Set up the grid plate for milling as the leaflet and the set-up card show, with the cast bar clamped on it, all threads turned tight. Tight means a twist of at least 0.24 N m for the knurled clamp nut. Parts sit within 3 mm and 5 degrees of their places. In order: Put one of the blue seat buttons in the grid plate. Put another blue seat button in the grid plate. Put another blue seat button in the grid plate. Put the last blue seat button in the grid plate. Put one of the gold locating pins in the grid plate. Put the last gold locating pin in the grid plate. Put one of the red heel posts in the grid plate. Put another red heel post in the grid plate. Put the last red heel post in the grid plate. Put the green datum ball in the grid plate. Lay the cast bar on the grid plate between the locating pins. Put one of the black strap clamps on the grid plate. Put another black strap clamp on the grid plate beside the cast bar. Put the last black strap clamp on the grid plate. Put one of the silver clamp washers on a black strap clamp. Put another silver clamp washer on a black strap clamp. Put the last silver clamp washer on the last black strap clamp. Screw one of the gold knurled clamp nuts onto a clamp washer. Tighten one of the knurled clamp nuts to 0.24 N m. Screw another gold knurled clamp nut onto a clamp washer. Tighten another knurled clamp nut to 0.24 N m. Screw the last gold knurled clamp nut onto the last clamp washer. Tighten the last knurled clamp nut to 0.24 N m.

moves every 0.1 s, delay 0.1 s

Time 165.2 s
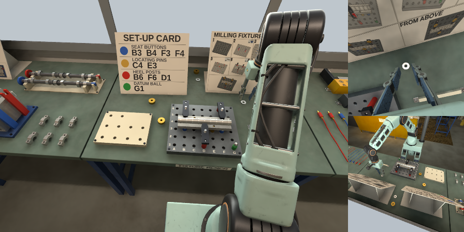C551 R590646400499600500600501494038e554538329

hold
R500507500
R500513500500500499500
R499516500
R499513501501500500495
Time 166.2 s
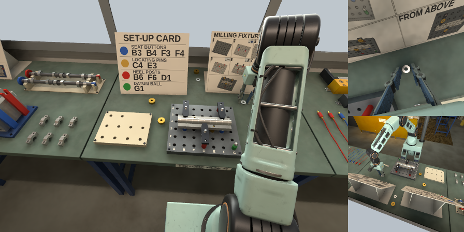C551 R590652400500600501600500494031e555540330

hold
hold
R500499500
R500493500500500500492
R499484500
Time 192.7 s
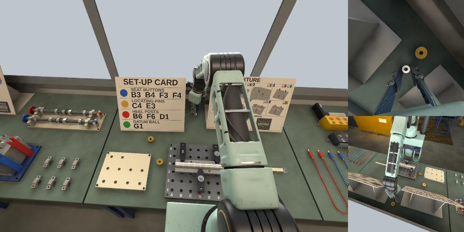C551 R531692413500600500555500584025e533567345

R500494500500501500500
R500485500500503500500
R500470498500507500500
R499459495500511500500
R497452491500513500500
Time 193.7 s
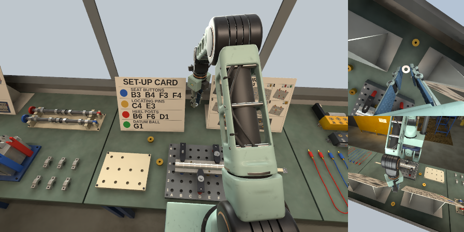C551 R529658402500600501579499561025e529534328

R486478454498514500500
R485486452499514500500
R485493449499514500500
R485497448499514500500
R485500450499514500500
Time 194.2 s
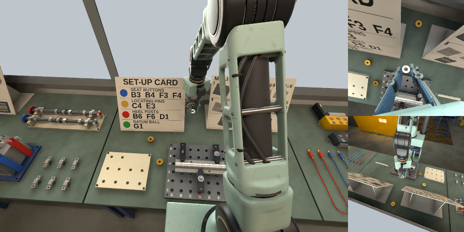C551 R521649376500600500592500539025e524518310

R484503449499515500500
R485508450499514500500e488487477
R485514451499514501500e488491482
R487522457499513501500e489498492
R489529464499513500500e489505503
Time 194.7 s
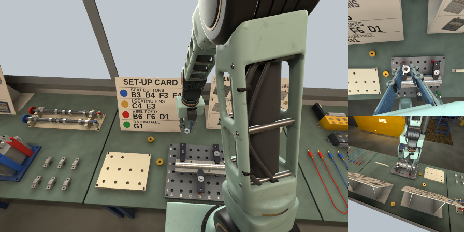C551 R513654349500600500599500512025e518512299

R493531476499511500500e489511513
R496531487499509500500e491514519
R498524494499506500500e495513518
R499516498500504501500e498509513
R500507499e500504507
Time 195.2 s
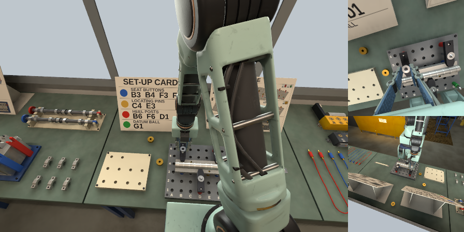C551 R510668340500600499600500495025e513518307

Re501501502
R500500500
hold
R500500501500500499500
R500501501
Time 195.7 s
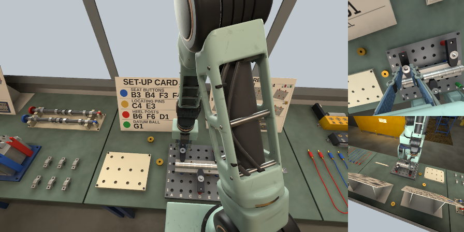C551 R510670340499600499600500495025e513518307

R500504501501500498500
R500505501
R500505500
R500506500
R500506500
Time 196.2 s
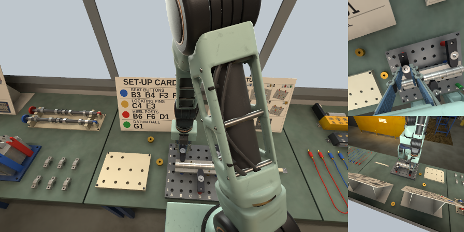C551 R510672340502600500600498495025e511520309

R500505500
R500504500
R500503500
hold
R500500500
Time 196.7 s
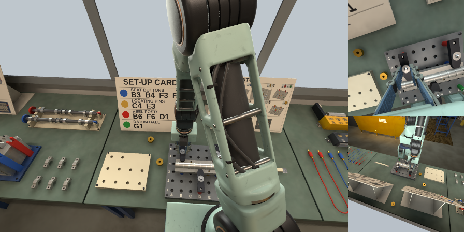C551 R510673340501600500600499495025e511521310

hold
hold
hold
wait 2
R500500500500500500510
R500500500500500500508
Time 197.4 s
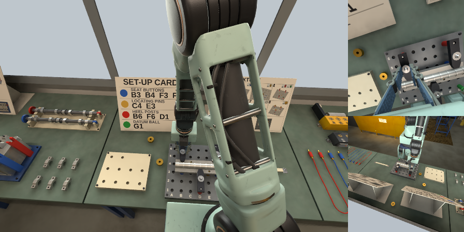C551 R510673340502600500600498495025e511521310

hold
hold
hold
R500496500500499500500
R499488500500498500500
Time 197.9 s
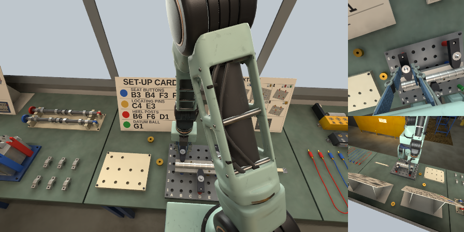C551 R510673340502600500600498495033e511520309

R493481503500494500500
R485477509500490500500
R474481517500486500500
R463489523500483500500
R456496527500482500500
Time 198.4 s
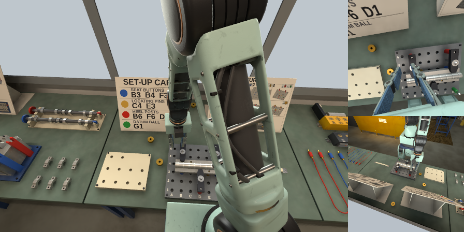C551 R500663346501600500599499516033e508517303

R454500527500482500512
R454504527500482501500
R456509527500481501500
R461518525500482501500
R466528521500482501500
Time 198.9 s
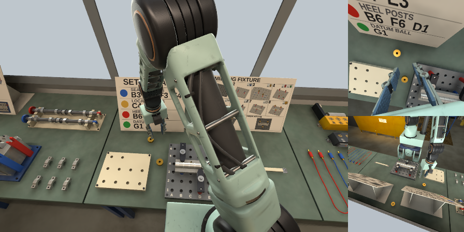C551 R476667361501600500588499548045e498528311

R476534515501484501500
R487533509501487501500
R494527504501490501500
R498520501501494501500
R499511500
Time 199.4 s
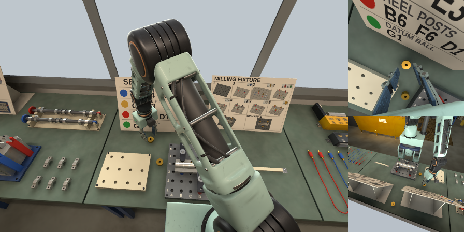C551 R468683365500600500575500566045e494541320

R501504500
R501501500
R500500500500500500500
hold
R500500500
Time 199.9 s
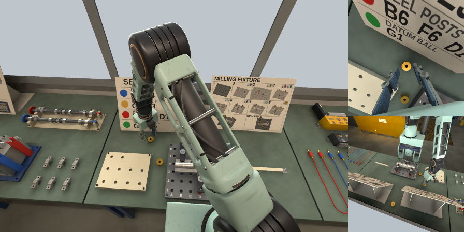C551 R468684365500600500574500567045e494542321

R501505501
R501511502
R500515502
R500515501500500500495
R500511500
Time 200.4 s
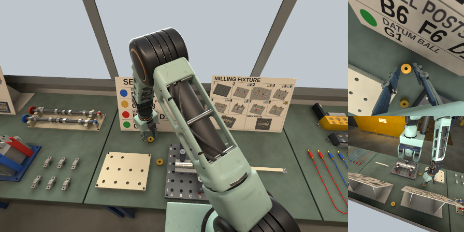C551 R469689366500600500574500567042e493546323

R500505500
R500502500
R500501500500500500487
hold
hold
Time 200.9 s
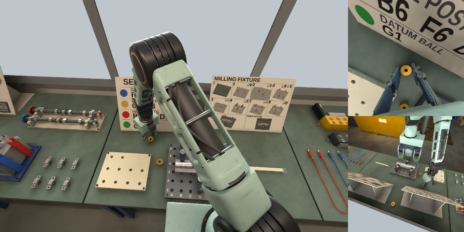C551 R469691366500600500574500567033e492547324

hold
hold
R501495500500499500500
R501487500500497500490
R502475498500493500500
R504462497500488500500
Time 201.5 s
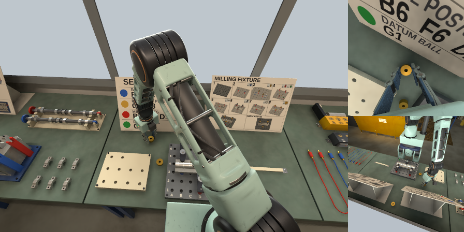C551 R469687365500600500572500569033e494543322

R511455493500485500500
R519454488500483500500
R528462482499482500500
R536472477499482499500
R542483474499483499500
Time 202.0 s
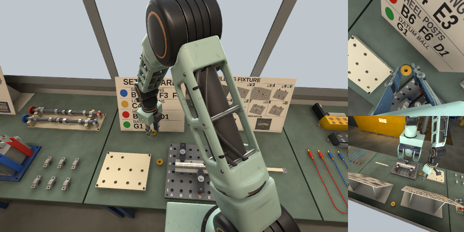C551 R479666359499600501549500587033e508524313

R545491472499482499500
R546497472499482499500
R545500472499483499500
R539504475500485500500
R532508480500487500500
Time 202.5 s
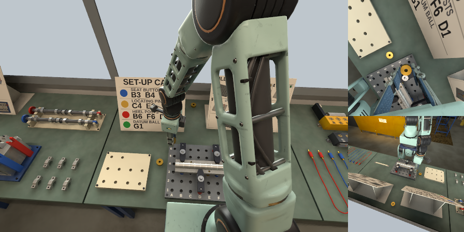C551 R503662345500600500518500598033e524515306

R522511487499491499500
R510512494499495499500
R503510498500497499500
hold
R500500500500500500500
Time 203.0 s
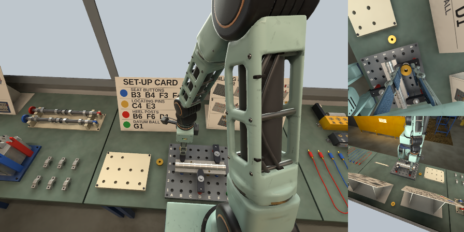C551 R511668340500600500505500600033e525517309

hold
hold
R500501500
R500502500
R499503500
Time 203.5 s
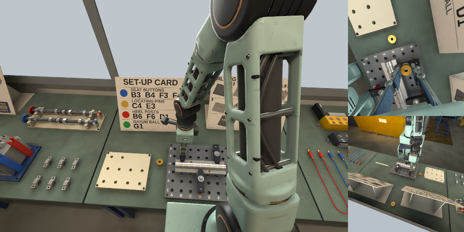C551 R511668340500600500505500600033e526517310

R499504500
R500504500
R500503500
R500502500
R500500500
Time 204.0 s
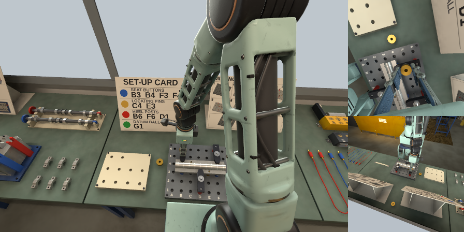C551 R510670340500600500505500600033e525518311

hold
hold
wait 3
R500500500500514500500
R500500500500529501500
R500500500501541501500
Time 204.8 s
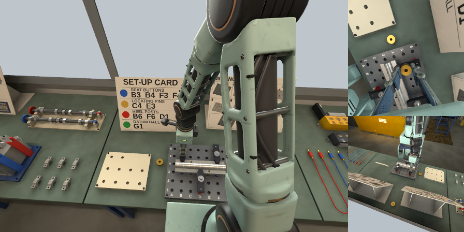C551 R510670340500600500519500598033e524518310

R500500501500548500500
R500500501500551500500
R500500501500551500500
R500500501500551500500
R500500500500552500500
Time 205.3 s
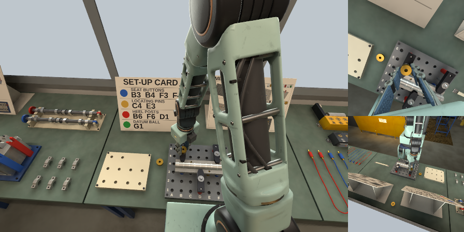C551 R510670340500600500589500546033e516518308

R500500500500552501500
R500500500500550501500
R500500500500551501500
R500500500500551501500
R501500500501551501500
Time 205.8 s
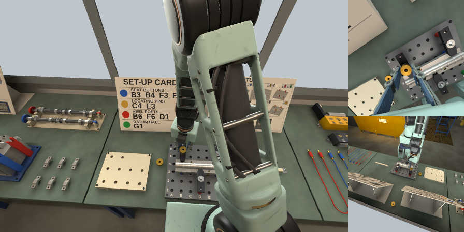C551 R511670340500600500588500453033e508519306

R501500500501551501500
R500500500501551501500
R500500500501551500500e479506493
R500500500501551500500
R500500500501551500500
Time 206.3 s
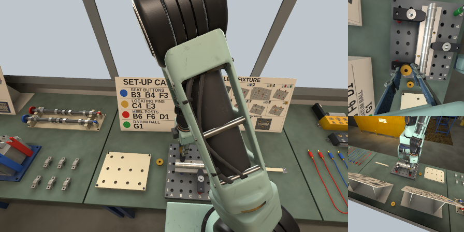C551 R511670340500600500512500401033e498521302

R500500500500551500500
R500500500500550500500
R500500500501544500500
R500500500500535500500
R500500500500520500500
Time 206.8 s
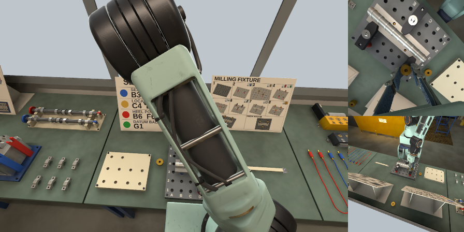C551 R511670340500600500430500428033e490525299

R500500500500506500500
R500500500500501500500
hold
R500500500500500500510
R500500500500500500507
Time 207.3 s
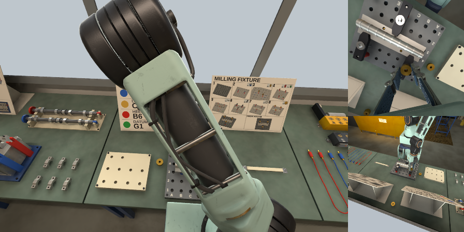C551 R511670340500600500422500437033e489525299

hold
hold
R500501500500497500500
R500501500500485500500
R500500500500471500500
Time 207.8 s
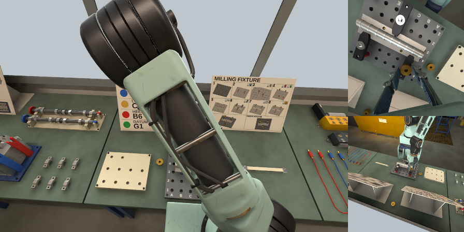C551 R511670340500600500425500434040e490525300

R500499500500458500500
R500499500500449500500e516494505
R500500501500446499500
R500500501500446499500
R500500500500446500500
